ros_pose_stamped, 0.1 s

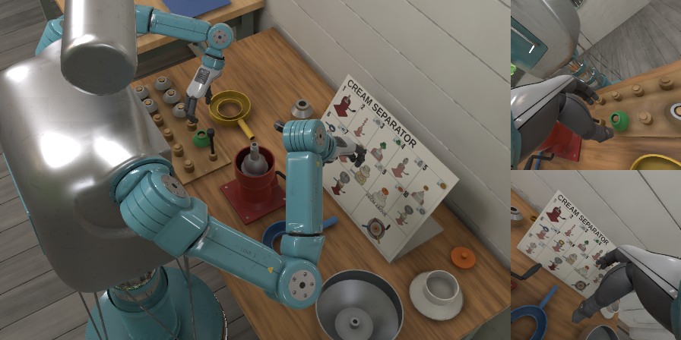R 480 -207 290, 0 0 -100, 100 0 0, 96, tips 15 -12 123, 21 106 124, 4 106 125. L 362 262 131, -1 -2 -100, 87 49 -2, 64, tips 15 -8 124, 21 -86 125, 4 -86 125. Base. Camera -68 -804 1333, 30 53 -80, 86 -51 -1
right_pose: {position: {x: 0.4798, y: -0.2068, z: 0.2901}, orientation: {x: -0.707, y: -0.707, z: 0.000, w: 0.000}}
right_gripper: {position: 0.0960}
right_thumb: {thumb_x: 0.0150, thumb_y: -0.0120, thumb_z: 0.1231}
right_index: {index_x: 0.0212, index_y: 0.1056, index_z: 0.1243}
right_middle: {middle_x: 0.0040, middle_y: 0.1063, middle_z: 0.1253}
left_pose: {position: {x: 0.3619, y: 0.2622, z: 0.1307}, orientation: {x: -0.506, y: -0.862, z: 0.011, w: 0.002}}
left_gripper: {position: 0.0636}
left_thumb: {thumb_x: 0.0149, thumb_y: -0.0077, thumb_z: 0.1243}
left_index: {index_x: 0.0214, index_y: -0.0863, index_z: 0.1252}
left_middle: {middle_x: 0.0038, middle_y: -0.0864, middle_z: 0.1252}
base: {forward: 0.0000, left: 0.0000, turn_left: 0.000}

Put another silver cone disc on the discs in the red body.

right_pose: {position: {x: 0.4799, y: -0.2068, z: 0.2902}, orientation: {x: -0.707, y: -0.707, z: 0.000, w: 0.000}}
left_pose: {position: {x: 0.3570, y: 0.3091, z: 0.1061}, orientation: {x: -0.507, y: -0.862, z: 0.009, w: 0.003}}
left_gripper: {position: 0.0638}
left_thumb: {thumb_x: 0.0149, thumb_y: -0.0078, thumb_z: 0.1243}
left_index: {index_x: 0.0214, index_y: -0.0865, index_z: 0.1252}
left_middle: {middle_x: 0.0038, middle_y: -0.0866, middle_z: 0.1252}
